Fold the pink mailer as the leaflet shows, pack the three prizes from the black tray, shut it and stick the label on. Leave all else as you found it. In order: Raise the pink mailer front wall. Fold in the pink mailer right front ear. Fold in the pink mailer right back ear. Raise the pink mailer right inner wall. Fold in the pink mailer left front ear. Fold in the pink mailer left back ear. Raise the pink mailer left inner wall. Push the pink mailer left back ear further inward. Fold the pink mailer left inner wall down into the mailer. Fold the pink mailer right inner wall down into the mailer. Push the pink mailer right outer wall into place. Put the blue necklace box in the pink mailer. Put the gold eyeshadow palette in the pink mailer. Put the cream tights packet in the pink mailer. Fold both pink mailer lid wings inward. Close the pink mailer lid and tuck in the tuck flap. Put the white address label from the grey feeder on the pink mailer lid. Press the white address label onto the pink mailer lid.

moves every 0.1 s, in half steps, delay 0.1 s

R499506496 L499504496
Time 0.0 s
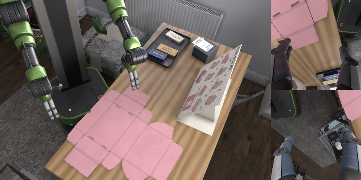C553 R406748411500600500549500413126t500425646i512574647m488574647e379659464 L502748458500600500452500587126t500575645i512426647m488426647e477655510

hold
L501506494
hold
hold
hold
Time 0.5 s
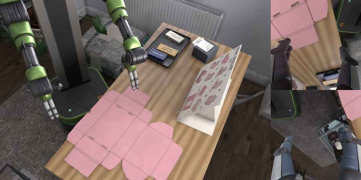C553 R406748411500600500548500413126t500425646i512574647m488574647e379659464 L502748458500600500452500587126t500575645i512426647m488426647e477655510

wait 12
R502504498498500498500t500501500i500499500m500499500 L497504494498500498500t500499500i500501500m500501500
R504502512487500494500t500509500i500491500m500491500 L487498492487496494500t500491500i500509500m500509500
R508498529476502487500t500512500i500488500m500488500 L472490488478490489500t500488500i500512500m500512500
R511494547467506485500t500511500i500489500m500489500 L468486489488484490500t500489500i500511500m500511500
R512488557466510487500t500510499i500490499m500490499 L470486488505478495500t500489500i500511500m500511500
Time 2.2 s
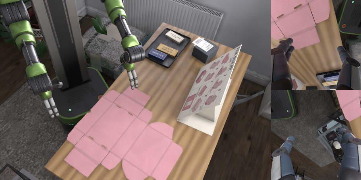C553 R407747413503600493548492413116t500433646i512566647m488566647e376664472 L500747457503600494450507586117t500568646i512434647m488434647e473659517

R516486570471520492500t500511500i500489500m500489500 L478492485522474499500t500489500i500511500m500511500
R523484577477528497500t500511500i500489500m500489500 L481496479531470502500t500489500i500511500m500511500
R529482587484536500500t500512500i500488500m500488500 L482498476533468501500t500498500i500501500m500501500
R529480591488538502500t500511497i500489496m500489496 L482496476530468500500t500489500i500509500m500509500
R528480595490540497500t500511493i500489492m500489492 L481496479528466496500t500499500i500500499m500500499
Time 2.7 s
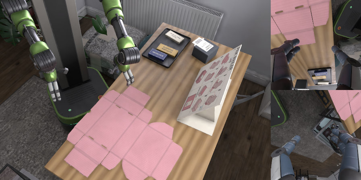C553 R411743429505596471533471410083t500449646i512550647m488550647e365672496 L494744455506600508433498575088t500553646i512448647m488448647e474654508

R524480598489540496500t500512486i500487485m500487485 L477496479523464493500t500489500i500509500m500509500
R524478598491540493500t500508495i500498500m500498500 L475494479519462489500t500500499i500501500m500501500
R526478595493540493500t500511497i500493499m500493499 L475496479514460486500t500491499i500507500m500507500
R528478593497542490500t500504494i500497494m500497494 L476496477512460486500t500503500i500499500m500499500
R528480593501540492500t500506497i500493495m500493495 L478498477510460486500
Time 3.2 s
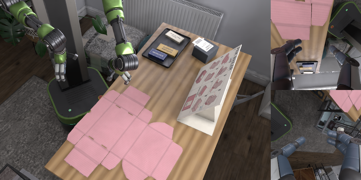C553 R418737451496593462503463407054t500465637i512537640m488537640e355673509 L489741453507596526415492552074t500545645i512454647m488454647e477640493

R528478597503534493500t500511495i500491496m500491496 L480498475510458488500t500505500
R528478595505526495500t500498500i500502500m500502500 L478500477510458488500
R520486568t500504496i500496496m500496496 L478500475510458488500
R509496533504506497500t500493498i500504497m500504497 L478500477511458490500
L480500477511458490500
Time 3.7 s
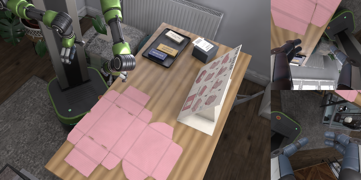C553 R424732472491593465480463409040t500472631i512529633m488529633e347672512 L484738451507593536402499522078t500548645i512453647m488453647e475640493

L480500477513458492500
L482500476513458494500
L482498476511456494500
L482500476510456497500
L483500480508458497500
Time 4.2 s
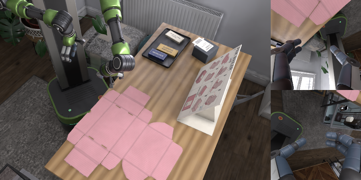C553 R424732473492593465479464409047t500467630i512531631m488531631e347672513 L478735449498589546401505486079t500549645i512453647m488453647e475640492

L486498484497466494500
L489500492483474492500
L492500497470484490500
L494500503462490489500
L494500503458494488500
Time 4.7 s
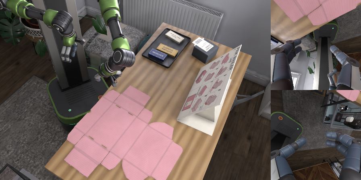C553 R424732473492593465479464409047t500467630i512531631m488531631e347672513 L475734447492592539407507464079t500549645i512453647m488453647e471653506

L494500501458496488500
L485496494458496488500
L476492489460496488500
L478494489471498492500
L487498494485498496500
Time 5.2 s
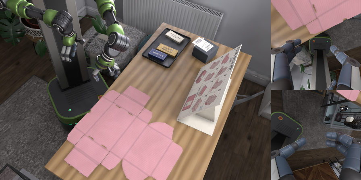C553 R424732473492593465479464409047t500467630i512531631m488531631e347672513 L473732447500600508409503459079t500549645i512453647m488453647e464666528

hold
hold
hold
hold
L499504496
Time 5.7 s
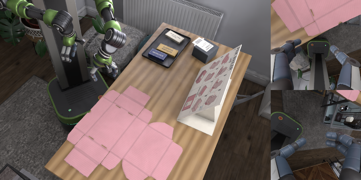C553 R424732473492593465479464409047t500467630i512531631m488531631e347672512 L471731446502600501409502458079t500549645i512453647m488453647e462668532

R499504494 L499506494
R499506492 L499508492
hold
hold
hold
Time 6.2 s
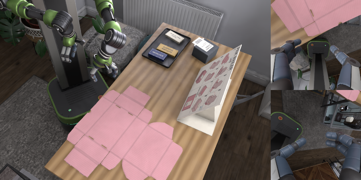C553 R424732473492593465479464409047t500467630i512531631m488531631e347672512 L471732445502600501409502458079t500549645i512453647m488453647e462668532

hold
B501499501
B504495505
B509487512
B515479520
B521471527
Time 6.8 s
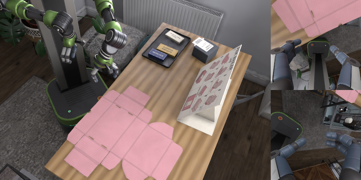C553 R424732470492593465481464409047t500467630i512531631m488531631e347672509 L472732444501600501410501456079t500549645i512453647m488453647e461668530

B526464534
B530458540
B534454544
B538451548
B540448551
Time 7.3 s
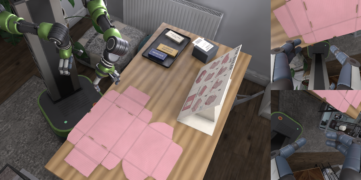C553 R425732449498593464494464407047t500467630i512531631m488531631e343672480 L476732430501600501418502443079t500549645i512453647m488453647e454668516

L505506503500500500500 B542444554
B541445553
B540448551
B537451549
B535454547
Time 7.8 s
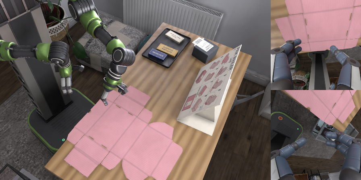C553 R432732422505594465513465407047t500467630i512531631m488531631e345672436 L486732413501600502431502428079t500549645i512453647m488453647e445668496

R500502502 B532457542
B528462537
B523468531
B518475524
B513482516
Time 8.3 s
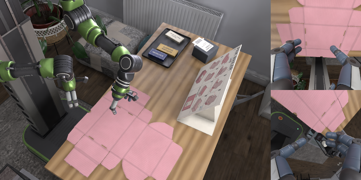C553 R440732404510594466526465410047t500467630i512531631m488531631e352672404 L495732403501600502442502419079t500549645i512453647m488453647e443668478

B506491509
hold
hold
hold
hold
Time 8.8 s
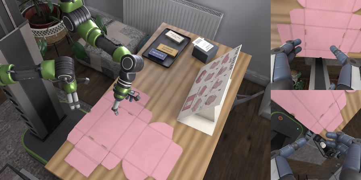C553 R441732403511593466528464411047t500467630i512531631m488531631e354672397 L496732403501600502444502417079t500549645i512453647m488453647e442669475

hold
hold
R498510500e500508500 L498510500e500508500
R496524503e500522500 L496522503e500522500
R496540503e500538500 L497540505e500538500
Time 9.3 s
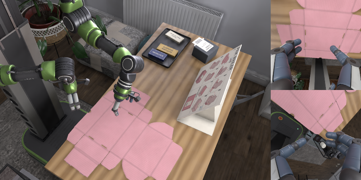C553 R441733402510594466528465411047t500467630i512531631m488531631e355672397 L496733403501600502443502418079t500549645i512453647m488453647e442669475

R498556502e500548500 L498554502e502546500
R500562500e502550500 L500562500e502550498
R500560500e502550500 L500560500e502550498
R500554500e500550500 L500554500e500550500
R498552502e500550500 L498552500e500550500
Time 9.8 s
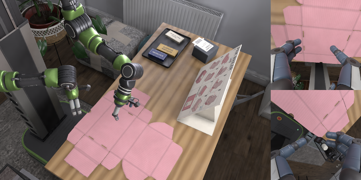C553 R441745402510593466528465411047t500467630i512531631m488531631e355682397 L496745403501600502444502418079t500549645i512453647m488453647e443678475

R496550503e500550500 L498552500e500550500
R498548502e500550500 L498550500e500550500
R498550500e500550500 L498550502e500550500
R500546500e502550500 L498544500e500550500
R500534500e500546500 L498534500e500546500
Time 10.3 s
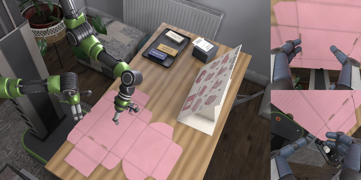C553 R441756402510593466528464411047t500467630i512531631m488531631e354693397 L496756403501600502443502418079t500549645i512453647m488453647e443689475

hold
R498506502
hold
L498502502
R498504500
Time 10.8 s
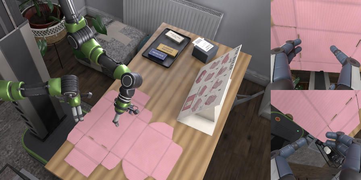C553 R441759402511593466528465411047t500467630i512531631m488531631e354699397 L496759403501600502444502418079t500549645i512453647m488453647e442695475

hold
R501512504 L501510506
R506538515 L507536519
R510556525500498500500 L510554529500498500500
R507546521 L509546523
hold
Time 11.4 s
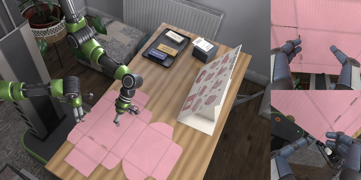C553 R442764404510593466529464411047t500467630i512531631m488531631e356699397 L497764405501600502444502417079t500549645i512453647m488453647e443695475

R501506504500500498500
L498502500500500498500
R498502500
hold
hold
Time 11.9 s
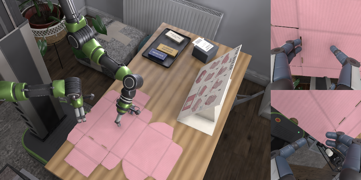C553 R443767405511593466529464411047t500467630i512531631m488531631e357699397 L498767407501600502444502417079t500549645i512453647m488453647e443695476

hold
R498502502 L497500505
R497500505
L497500505
hold
hold
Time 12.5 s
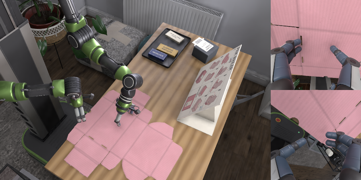C553 R442766406511593466529464411047t500467630i512531631m488531631e357699397 L497766407501600502444502417079t500549645i512453647m488453647e442696476

R500502502
hold
L498506500
L500518498
L499528496
R498502500 L499530496
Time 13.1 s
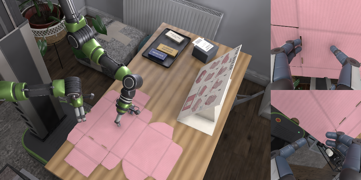C553 R443766406511593466529464411047t500467630i512531631m488531631e357699397 L497768407501600502444502417079t500549645i512453647m488453647e442696476

L498526498
L498528502
L500530502t500502501
L500532502
L500534502
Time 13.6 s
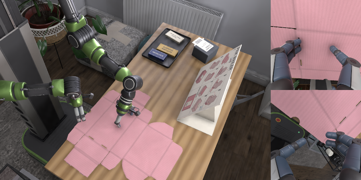C553 R442766406511593466529464411047t500467630i512531631m488531631e357699397 L497769406501600501444501417078t500547645i512453647m488452646e444695475

Lt500503501
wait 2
L498536502t500504502m500500502
hold
Lt500505502
R504506497 Lm500501502
R505516493500498500500 Lt500506501
R507524491
R507528491 L500536502t500506501
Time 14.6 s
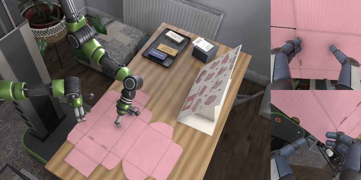C553 R442768406512593466529464412047t500467630i512531631m488531631e357699397 L497769406500600500444500417077t500547646i512453647m488452646e444695475

R509526493 Lt500507501
R513518490
R516510488 Lt500507500m500500502
R518504487
R520504487 L498536500t500507500
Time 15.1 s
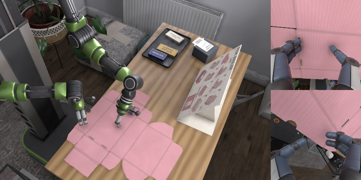C553 R444771404512593466529464412047t500467630i512531631m488531631e359699397 L498769407500600500444500417078t500548646i512453647m488453646e444695475

R522504487 Lm500499502
R520502487 Lt500507500
R517498489
R515496492500500500500 Lm500498501
R513494492 Lt500508500
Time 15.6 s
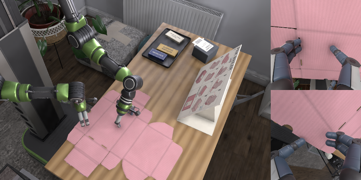C553 R446770403511593466530464412050t500464630i512531631m488531631e362699398 L497769407501600501444501417078t500548646i512453647m488453647e444695475

R513486494t500504499
R513478494t500505499
R515470494t500506499
R519466491t500507498 Lt500509500m500498501
R523462489t500508498
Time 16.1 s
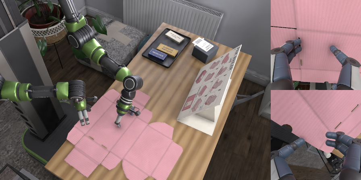C553 R447766402511593466531464412051t500463630i512531631m488531631e362699398 L498769407501600501444501417078t500548645i512453647m488453647e444695475

R528462486t500508498 Lm500497501
R532464483t500508498
R537468478t500508498 Lt500509500
R531470479t500508498
R510472488
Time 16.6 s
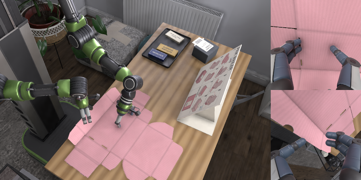C553 R452758399511593466531464412047t500467629i512531631m488531631e365699398 L498769406501600501444501417078t500548645i512453647m488453647e444695475

R486484500 Lm500496501
R466514515
R457546522t500498501 Li500499500m500495501
R455566527t500495502 Lt500509500
R463570524t500495501
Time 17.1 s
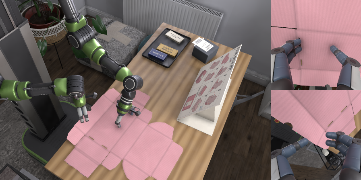C553 R447759402512593466530464412043t500472629i512531631m488531631e361699398 L498769407501600501444501417078t500548645i512453647m488454646e444695475

R481566511 Lm500495501
R505554495t500498500 Lm500494501
R528532482
R541506474 Lt500510501
R541476474
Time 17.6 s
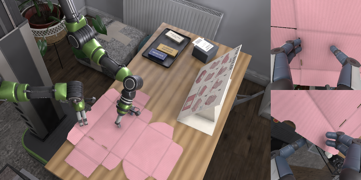C553 R445770402511593466530464412047t500467629i512531631m488531631e359699397 L498769406501600501444501417078t500548645i512453647m488453646e444695475

R539458474
R540450472 Lm500494501
R550454466t500501500 Lt500511500m500493501
R559464461
R567478458t500503499 Lt500511499
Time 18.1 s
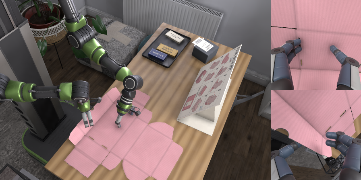C553 R454761396512593466530464412050t500465630i512531631m488531631e366699398 L498769406500600500444500417078t500548646i512453647m488453646e444695475

R570492455
R568506456t500504499
R559518461 Lt500511499m500492501
R546520469t500504499
R529516480t500505499
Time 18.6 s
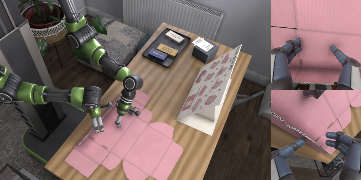C553 R467760388511593466530464412049t500465630i512531631m488531631e380698397 L498769406501600501445501417079t500549645i512453647m488453646e444695475

R509506493
R485492510
R465480523 Lm500491501
R450478532t500502500
R446476534
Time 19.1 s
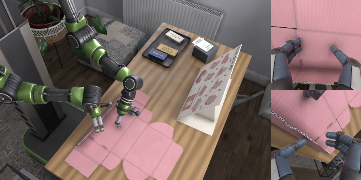C553 R465758389512593466530464412045t500469629i512531631m488531631e380698397 L498769406501600501445501417079t500549645i512453647m488453646e444695475

R454472529
R467464521500504500500t500500501
R479458509499514496500
R488460500499526492500t500498501 Lt500509500m500490501
R489474492500534488500t500498500
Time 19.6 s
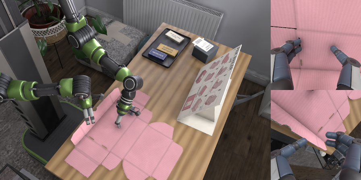C553 R456749395512593465525463410045t500469630i512531631m488531631e370699398 L498769406501600501445501417079t500549645i512453647m488453646e444695475

R488486488500540488500
R486496486501542490500
R486498486503544490500
R486500486503544490500
R486502484504544489500
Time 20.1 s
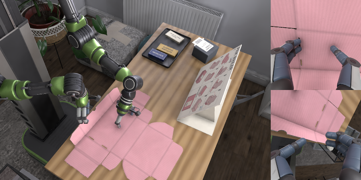C553 R453746392508592462493463407047t500467630i512531631m488531631e363699398 L498769406501600501445501417079t500549645i512452647m488453647e444695475

R486502484505544491500 Lm500490500
R486504484507544491500
R486504486507544491500 Lm500489500
R486504486507544491500
R486504486509544491500
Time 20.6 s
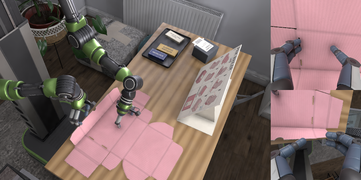C553 R449746389502593465459469414047t500467630i512531631m488531631e356699399 L498769406501600501445501417079t500549645i512452647m488453646e444695475

R486504484509542491500
R486504484511542492500
R486504484511542492500
R486506486511544492500
R486508486511544492500
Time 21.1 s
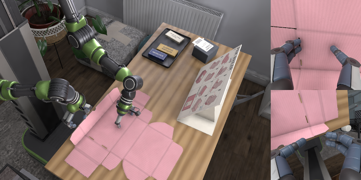C553 R445745387498596472431479431047t500467630i512531631m488531631e350698400 L498769406501600501445501417079t500549645i512452647m488453646e444695475

R486510486511542492500
R488510486513542492500
R488512486513542492500 Lm500489501
R490514487513542492500
R492518487515542492500 Lt500509501
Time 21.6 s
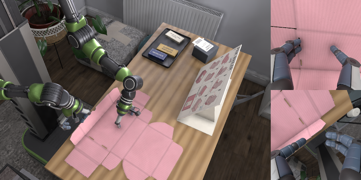C553 R441747384496598483411489456047t500467630i512531631m488531631e344697402 L498769406501600501445501417079t500549645i512452647m488453646e444695475

R492520489515542494500
R497522490515542494500
R499528494515540494500 Lm500489500
R501540496515536494500 Lt500510500
R502544498513528494500 Lt500503500i500501500m500496500
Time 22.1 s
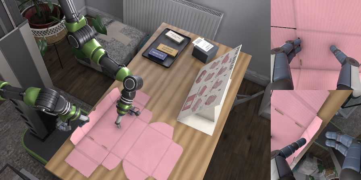C553 R439751383498600496401498486047t500467630i512531631m488531631e341696405 L498769406500600500445500417079t500548646i512452647m488452647e444695475

R502532498 Lt500497500i500504500m500502500
Lt500492499i500507500m500506500
R504506497500502500500 Lt500493500i500505500
Lt500494500i500504500
Lt500495501
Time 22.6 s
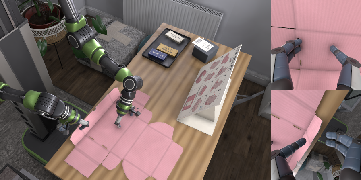C553 R439756383500600500400500496047t500467630i512531631m488531631e340695406 L497769406501600500445501417078t500547645i512455647m488451646e444695475

R504504499 Lt500496501m500506501
R500508500 L499536506t500497501i500503500m500505501
R493518505500498500500
R490532503 Lt500497501i500502500
R503554495 Lt500497501m500504501
R520572487
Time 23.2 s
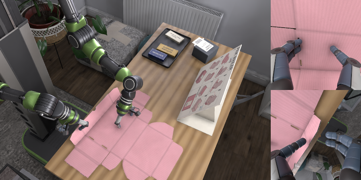C553 R438760383500600500400500495047t500467630i512531631m488531631e339695406 L498769406501600500445501417078t500548645i512455647m488452645e444695475

R532582481 L499536504
R537572476500498500500
R540540472500490500500 Li500501500
R546506471500482500500 Lt500498501
R550488468500476500500
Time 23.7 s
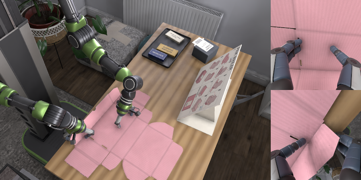C553 R445772379500600500400500491047t500467630i512531631m488531631e347697405 L498769406500600500445500417078t500548645i512455647m488452645e444695475

R549484475500472500500
R547486487500466500500
R545488502500462500500
R544490508500458500500i500499499
R542490514500458500500
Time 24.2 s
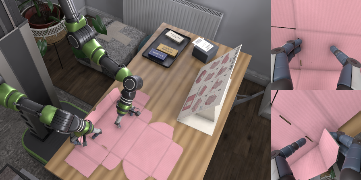C553 R454768376500600500405500468047t500467630i512532631m488531631e358699402 L498769406500600500445500417078t500548644i512455647m488452645e444695475

R537492519500456500500
R530492526502456502500
R528492528502456502500
R525496533502458502500m500499499
R521498533500458500500
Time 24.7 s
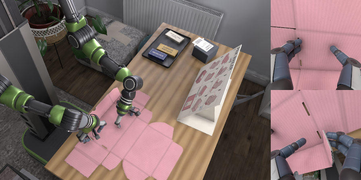C553 R461765381500600500422500438048t500467630i512532630m488533631e366699398 L498769406500600500445500417078t500548644i512455647m488452645e444695475

R515500536500460500500m500498499
R513502536500460500500m500497499
R510504541502466502500
R509508549502478502500
R508512553m500497499
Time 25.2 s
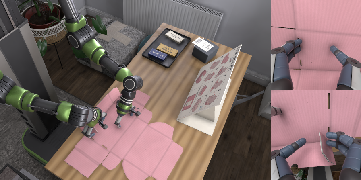C553 R464765390500600500443500418048t500467630i512532630m488533631e371699397 L498769406500600500445500417078t500548644i512455647m488451645e444695475

R500516555
R495518547500500500500m500497499
hold
R502510502
R510512470
